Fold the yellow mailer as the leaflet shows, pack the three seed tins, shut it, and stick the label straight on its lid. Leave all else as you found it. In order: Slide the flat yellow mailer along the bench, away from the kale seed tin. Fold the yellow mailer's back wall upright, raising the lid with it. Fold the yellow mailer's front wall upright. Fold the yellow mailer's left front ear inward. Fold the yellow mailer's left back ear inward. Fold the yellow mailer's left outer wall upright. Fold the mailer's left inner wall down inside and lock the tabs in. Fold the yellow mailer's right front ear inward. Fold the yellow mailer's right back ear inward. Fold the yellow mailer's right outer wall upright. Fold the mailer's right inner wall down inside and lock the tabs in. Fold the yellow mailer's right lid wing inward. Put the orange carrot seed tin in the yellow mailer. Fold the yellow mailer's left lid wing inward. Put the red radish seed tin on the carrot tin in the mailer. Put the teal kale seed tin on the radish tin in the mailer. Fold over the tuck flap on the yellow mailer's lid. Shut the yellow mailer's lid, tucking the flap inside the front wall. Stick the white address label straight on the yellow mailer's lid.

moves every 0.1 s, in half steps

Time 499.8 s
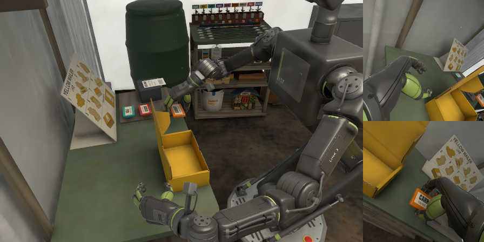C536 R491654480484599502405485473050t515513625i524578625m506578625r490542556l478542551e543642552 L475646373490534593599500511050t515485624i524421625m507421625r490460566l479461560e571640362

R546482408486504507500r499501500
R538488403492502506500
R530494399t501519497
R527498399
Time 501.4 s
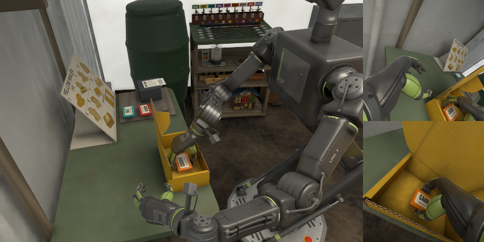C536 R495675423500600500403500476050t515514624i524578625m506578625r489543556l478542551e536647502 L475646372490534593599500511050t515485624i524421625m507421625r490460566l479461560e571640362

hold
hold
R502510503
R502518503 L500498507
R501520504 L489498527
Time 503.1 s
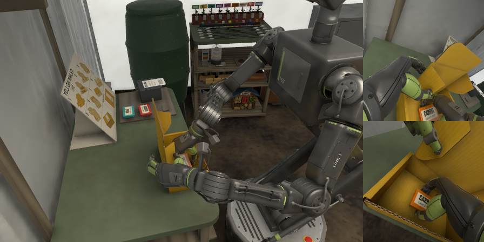C536 R494675423500600499403500476050t514513624i523577625m506577625r489543556l478542551e536647502 L479646403478534592597500523053t515489624i524421625m507421625r490460566l479461560e584656371

Rt502520497 L451500507t502499500
L467500498t501497500
L484500499t501496500
L494498499t500495500
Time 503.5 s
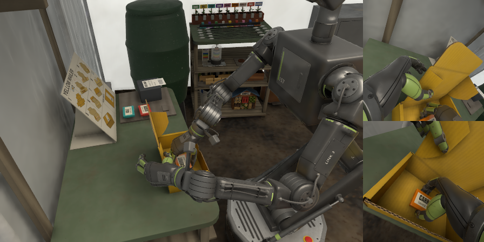C536 R494675423500600499403500476050t514512624i523577625m506577625r489543556l478542551e536647502 L471646403478534592597500523055t516490624i524421625m507421625r490460566l479461560e577653373

Lt500494500
Lt500493500
L503498501t500493500
R503514505 L527498496t500494500
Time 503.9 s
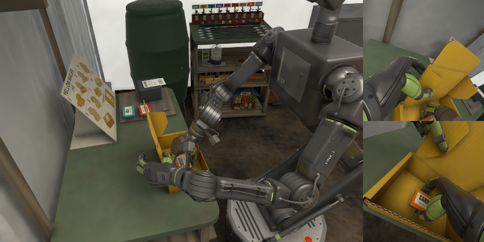C536 R494675423500600499403500476050t514512624i523577625m506577625r489543556l478542551e536647502 L471646403478534591597500523051t516487625i524421625m507421625r490460566l479461560e577653373

R503510505 L551498486t500494500
R503504505 L564496458497500499500t499496500
R503500505 L563492432494500499500
L551494430t499500500
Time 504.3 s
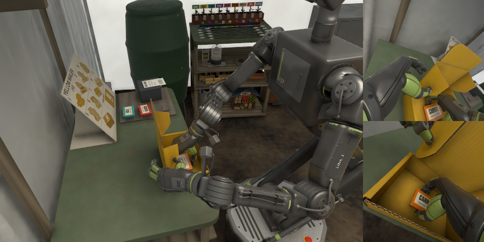C536 R495675423500600500403500476050t515513624i523577625m506577625r489543556l478542551e536647502 L483645394477536591597500524046t515482625i524421625m507421625r490460566l479461560e588656367

L537494445497502499500t500503500
L521494471497502499500
R501498504 Lt500503500
hold
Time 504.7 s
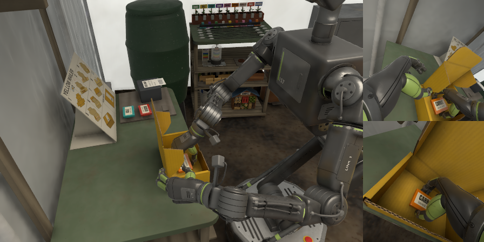C536 R495675423500600500403500476050t515513624i523577625m506577625r489543556l478542551e536647502 L488645386478537590597500523049t515485625i524421625m507421625r490460566l479461560e592655362

hold
L501498502
hold
R502500503
R502500506 L501498504
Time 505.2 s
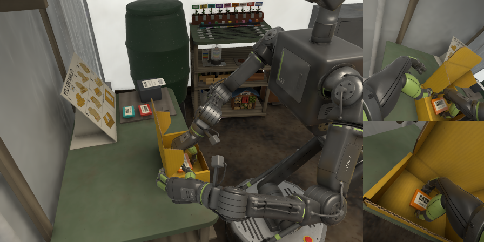C536 R495675423500600500403500476050t515513624i523577625m506577625r489543556l478542551e536647502 L488645386478537590597500523050t515486625i524421625m507421625r490460566l479461560e592654362

hold
hold
R501500502 L501498502
hold
Rt500510499i500496499m500496499
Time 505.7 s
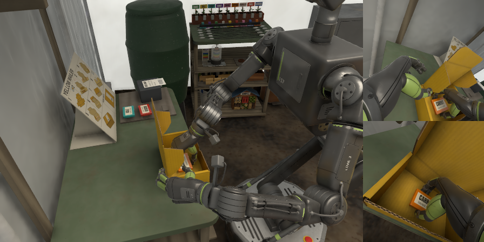C536 R495675424500600500403500476050t515512624i523577625m506577625r489543556l478542551e536647502 L488645387478537590597500523050t515486625i524421625m507421625r490460566l479461560e592655363

Rt500501500i500499500m500499500
R501498502t500498500i500502500m500502500
Rt500496500i500504500m500504500
Rt500491500i500512500m500512500r500499502l500499501
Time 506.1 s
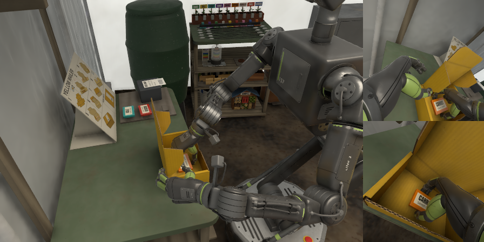C536 R495675424500600500403500476057t515509624i524580625m506580625r489543556l478542551e536647502 L488645387478537590597500523050t515486625i524421625m507421625r490460566l479461560e592655363

Rt500490500i500515500m500515500r500500504l501497503
Rt500494500i500514499m500514500r500499504l500499504
Rt500499500i500504500m500510500r501497504l501499503
Ri500498500r501498504l501499505
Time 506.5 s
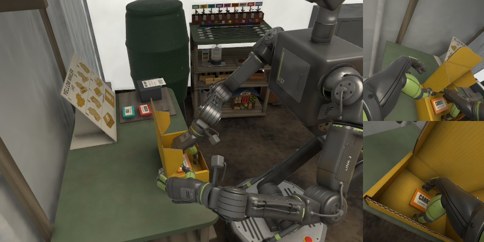C536 R495675424500600500403500476079t515501624i524594625m506596625r490540561l478540555e536647502 L488645387478537590597500523050t515486625i524421625m507421625r490460566l479461560e592655363

Rr500498503
R502490503498500501500m499500500r500500502l500500504
R505472507498500504500m500498500r500500502
R506446513498502508500m500495500
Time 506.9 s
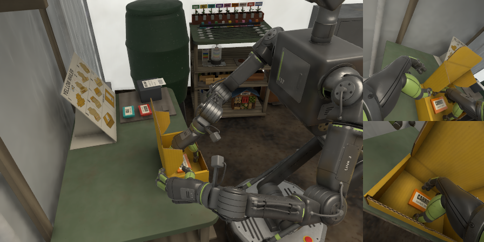C536 R495671424498600499403498476077t515502624i524592625m506596625r490540565l478539559e536647503 L488645387478537590597500523050t515486625i524421625m507421625r490460566l479461560e592655363

R511416519497502514500m500495500e481480508
R521410534497502517500r500501501e480480521
R533422555495500518500
R535448575496500515500
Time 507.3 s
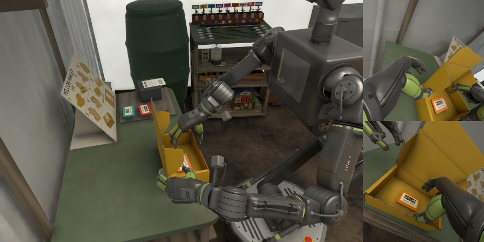C536 R500654433485599496404485477075t515502624i524592625m506592625r490540566l478539560e532644508 L488645386478537590597500523050t515486625i524421625m507421625r490460566l479461560e592654363

R532474595497500514500
R518490604498500508500
R496498607e514500605
R482500607e516490608
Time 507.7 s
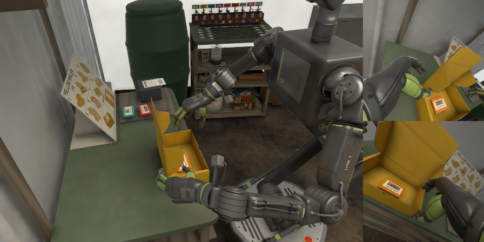C536 R501652455480598495405479477075t515502624i524592625m506592625r490541566l478539560e535646528 L488645387478537590597500523050t515486625i524421625m507421625r490460566l479461560e592655363

R476500606e526486608 L501498502
R466500602502500499500e530478603
R451502595502500496500e527470591
R437506585503498493500
